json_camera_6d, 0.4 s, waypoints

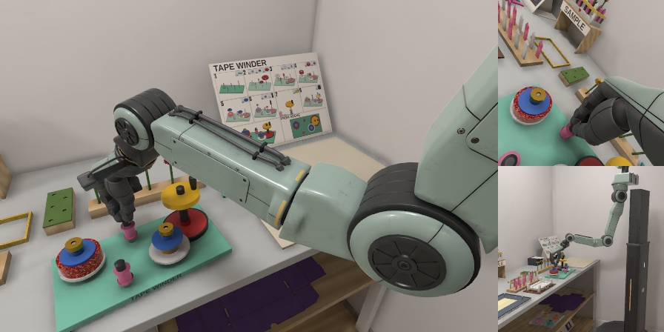R -249 94 576, -1 84 54, -78 -35 52, 0, tips 20 48 148, 30 60 150, 8 66 149, -14 49 76. Base. Camera 483, 0 -84 -54
{"arm": {"position": [-0.249, 0.094, 0.576], "rotation": [-0.627, 0.420, -0.656, -0.779, -0.345, 0.524], "gripper": 0.000, "thumb": [0.020, 0.048, 0.148], "index": [0.030, 0.060, 0.150], "middle": [0.008, 0.066, 0.149], "ring": [-0.014, 0.049, 0.076]}, "base": [0.000, 0.000, 0.000]}

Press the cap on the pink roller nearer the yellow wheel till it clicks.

{"arm": {"position": [-0.250, 0.105, 0.582], "rotation": [-0.627, 0.420, -0.656, -0.779, -0.342, 0.525], "gripper": 0.000, "thumb": [0.020, 0.060, 0.145], "index": [0.029, 0.055, 0.148], "middle": [0.007, 0.061, 0.147], "ring": [-0.014, 0.050, 0.074]}, "base": [0.000, 0.000, 0.000]}
